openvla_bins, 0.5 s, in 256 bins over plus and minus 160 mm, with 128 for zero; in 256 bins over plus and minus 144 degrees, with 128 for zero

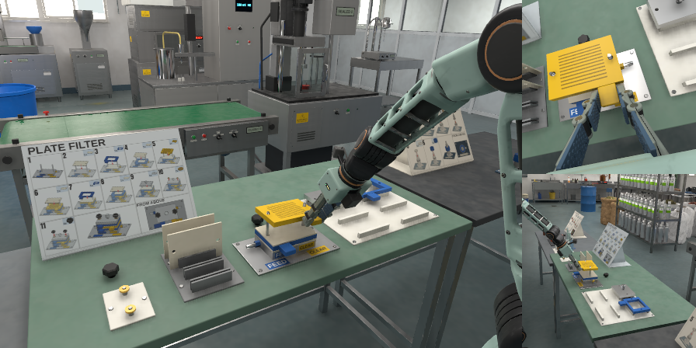R 141 111 938, -31 58 75, 88 -13 46, 31. Base. Camera 577, 2 -92 -39

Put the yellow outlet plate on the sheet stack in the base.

127 138 131 129 128 128 0 128 128 128
